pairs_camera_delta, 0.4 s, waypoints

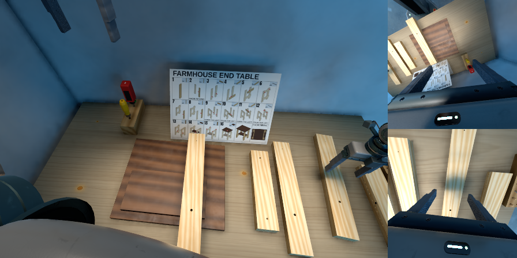R 591 167 750, 0 60 80, 98 17 -12, 100. L -244 -229 437, 0 60 80, -95 -25 20, 128. Base. Head 19 53. Camera 801, 0 -60 -80

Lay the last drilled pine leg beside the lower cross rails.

R: position x=+7 y=+49 z=+68 rotation rx=-0.1 ry=+0.7 rz=+0.1 | L: position x=+0 y=+0 z=+0 | base forward=+0 left=+0 turn_left=+0.0
